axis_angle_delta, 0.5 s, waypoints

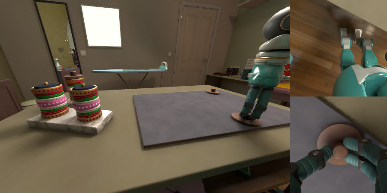R 222 -476 38, 2 0 -100, -24 97 0, 13, tips 0 -15 144, 12 14 146, -12 15 145. L 328 179 304, 0 0 -100, 0 -100 0, 126, tips 0 75 145, 12 -74 147, -12 -74 147. Base. Head -34 20. Camera 181 -52 192, 78 -53 -34, -56 -83 0

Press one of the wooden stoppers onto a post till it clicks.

right position: 3.8 4.9 4.0; rotation: 0.02 0.02 1.00 6.9; gripper: 0.0; thumb: 0.0 1.6 -0.7; index: 0.0 -1.4 -0.5; middle: 0.0 -1.3 -0.5
left rotation: -0.28 -0.95 -0.10 0.3
base: 0.0 0.0 0.0
head: 0.2 -0.1
